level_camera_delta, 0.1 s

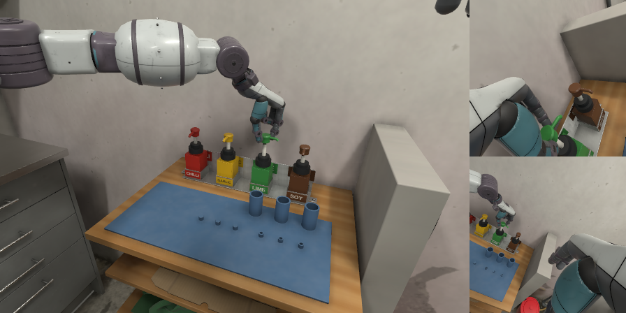R 174 -37 209, 0 100 0, 46 0 89, 119, tips 21 -14 152, 30 130 154, 6 130 155. L 101 277 711, 1 100 0, -85 1 -52, 13, tips 21 -34 153, 23 -79 155, 9 -55 79. Camera 472, 1 44 90, 100 -2 0

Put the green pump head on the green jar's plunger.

R500500500500500500500t500500500i500500500 L500500500500500500487t501496499i501506499m500500503
